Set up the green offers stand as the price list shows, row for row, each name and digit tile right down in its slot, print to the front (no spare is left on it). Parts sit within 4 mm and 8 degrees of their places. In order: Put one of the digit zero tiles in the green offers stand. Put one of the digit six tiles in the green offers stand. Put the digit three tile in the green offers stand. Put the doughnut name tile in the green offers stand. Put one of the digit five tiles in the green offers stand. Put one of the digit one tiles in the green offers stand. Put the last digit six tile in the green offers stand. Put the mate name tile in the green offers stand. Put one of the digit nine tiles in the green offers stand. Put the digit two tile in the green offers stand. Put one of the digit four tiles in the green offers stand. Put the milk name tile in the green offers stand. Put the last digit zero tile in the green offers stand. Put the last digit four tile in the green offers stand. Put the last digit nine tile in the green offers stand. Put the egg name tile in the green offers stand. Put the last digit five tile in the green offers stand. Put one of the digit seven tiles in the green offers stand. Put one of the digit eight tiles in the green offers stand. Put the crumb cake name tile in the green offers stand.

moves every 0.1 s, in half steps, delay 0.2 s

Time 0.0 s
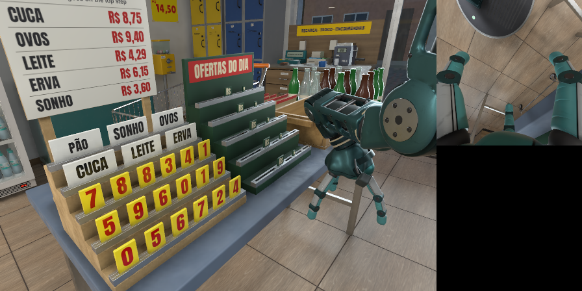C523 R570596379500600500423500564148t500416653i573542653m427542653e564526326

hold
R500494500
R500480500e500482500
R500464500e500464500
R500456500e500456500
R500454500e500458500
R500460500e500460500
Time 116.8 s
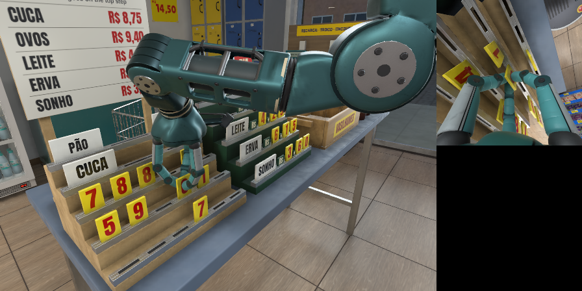C523 R479566362495600505477504403002t500492649i511506651m493504649e541510324

R500490500
R500476500
R499456503i467481470
R501438504
R510424515
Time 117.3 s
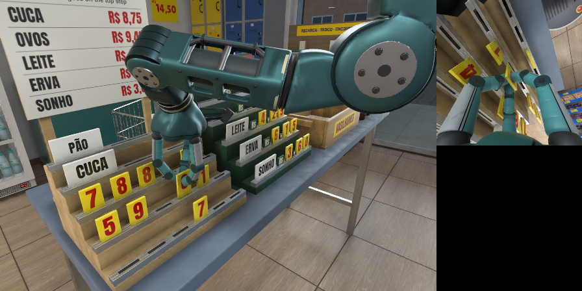C523 R479562362495600505477504403000t500494648i511506650m494503648e541510324

R521416533
R534428556
R544448573
R552466583
R556476588
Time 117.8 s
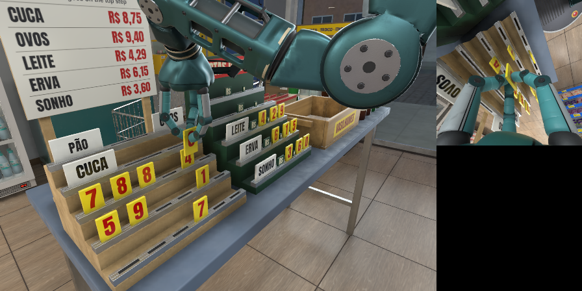C523 R485543371495600505477503403000t500494648i511506650m494503648e540509327

R557482590
R555482588
R554482587
R555482588
R555482588
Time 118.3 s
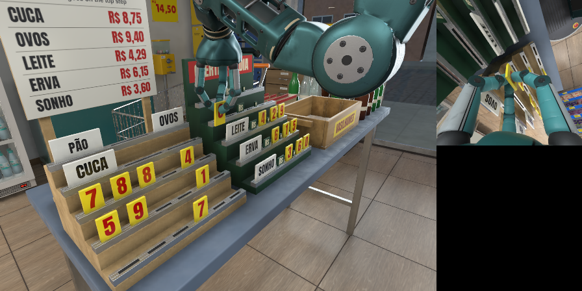C523 R500536396495600504477503403000t500494648i511506650m494503648e543508335

R555482588500500500500
R556482588
R556482588
R555482588
R555480588
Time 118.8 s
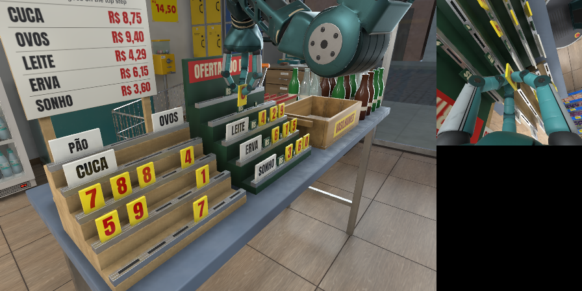C523 R515531421495600503477502403000t500494648i511506650m494503648e544504349

R556480588502500499500
R555482588
R553484585
R550486577
R541494564
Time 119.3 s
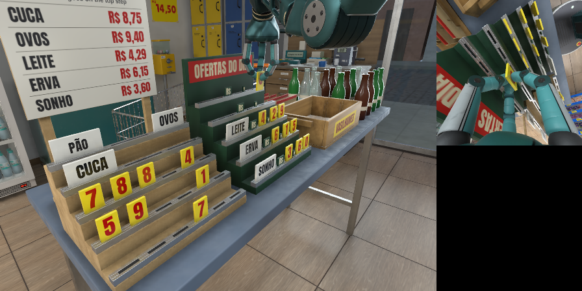C523 R530527445495600504477502403000t500494648i511506650m494503648e548495366

R532500550
R518506530
R507510514
hold
R500502500
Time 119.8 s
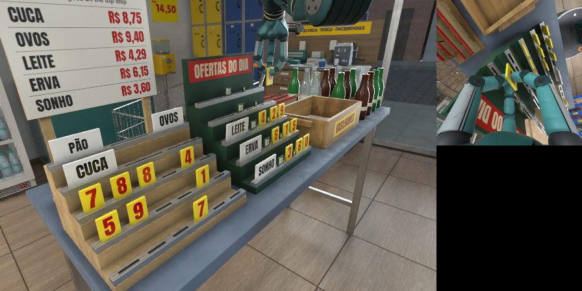C523 R539526459495600504477502403000t500494648i511506650m494503648e551486377

hold
R500500500
R500502500
R500514500497500497500
R498528501495502493500
R498536501496502495500
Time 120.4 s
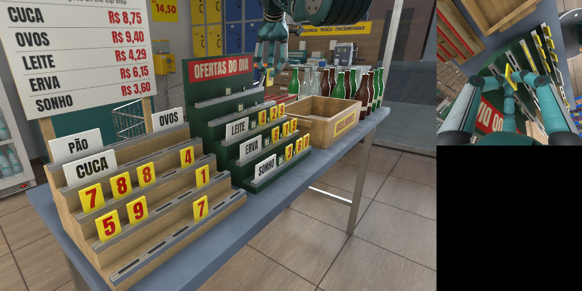C523 R539527460495600504477503403000t500494648i511506650m494503648e552487378

R499542498496502495500
R500538500
R498528501
R500520500
R501514497
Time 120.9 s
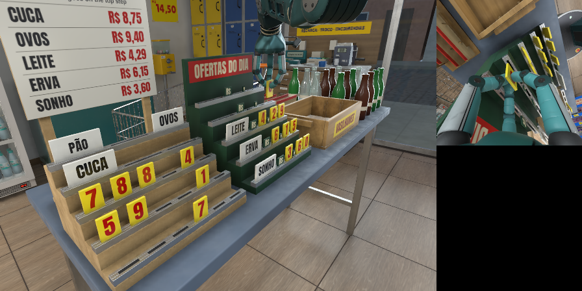C523 R539537460500600500476500403000t500494648i511506650m494503648e550485378

R499512498
R500510500
R500506500
hold
hold
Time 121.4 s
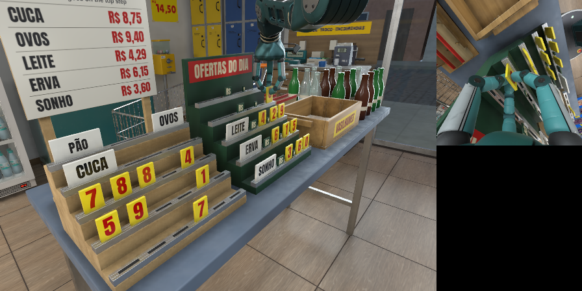C523 R539541460500600501476501403000t500494648i511506650m494503648e550486378

hold
R500506500
R500510500
R500508500t500513491i474485480m520489484
R500504500t500499500i491495495m504498498
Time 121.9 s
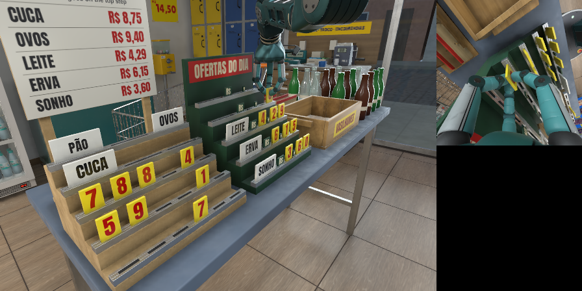C523 R539542460500600501476501403000t500494648i511506650m494503648e550486378

Rt500489504i504502502m491505504
Rt500488505i505503503m489506505
Rt500488505i506503502m488507505
Rt500495502i504502501
Rt500499500i501501500m498501500
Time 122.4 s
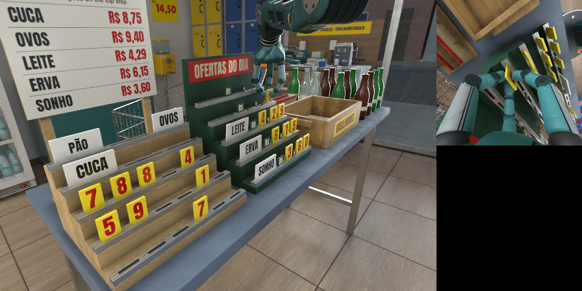C523 R539543460500600501476501403016t500483652i514508652m487508652e550486378

R500498500t500502499m501499499
R500488500
R499476498
R496462495
R491454486
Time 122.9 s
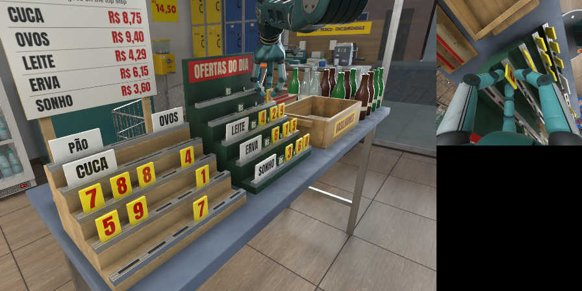C523 R539541460500600501476501403021t500482652i516509653m484510652e550486378

R474466465
R455486442
R444502425
R437510417501500502500
R436516415
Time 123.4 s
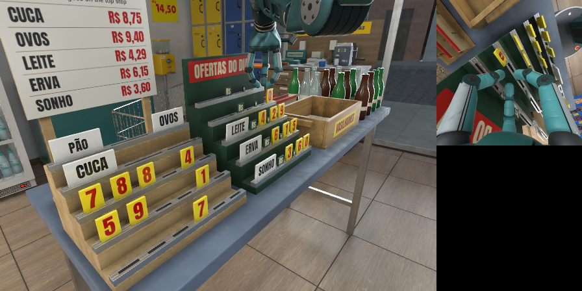C523 R532534450500600501476501403021t500482652i516509653m484509652e548490373

R436518415501498502500
R436518415
R436516415499500503500
R436516415501500504500
R436518415
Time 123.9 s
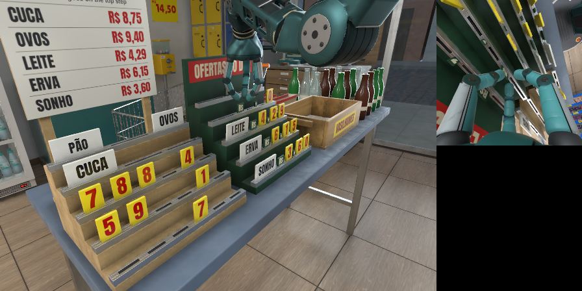C523 R514538426498600503477502403021t500482652i516509653m484509652e543501355

R436518415501498502500
R436516415
R436516415499500503500
R436518415499500503500
R438518421
